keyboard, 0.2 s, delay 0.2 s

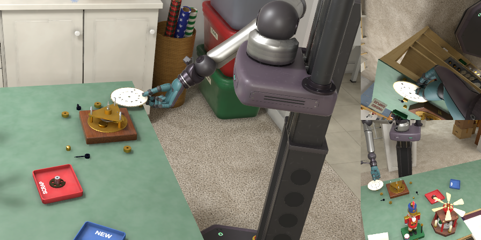R -21 959 1642, -97 6 -23, 6 100 1, 0, tips 15 40 125, 24 54 126, 7 54 126, -10 40 66, -22 40 59. Base. Camera 977, 6 54 84, 99 -11 0

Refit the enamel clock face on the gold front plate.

> a1 r18 s2 thumb 1 4 -4 index 0 -3 -2 middle 0 -3 -2 ring 0 0 -2 little 0 0 -1
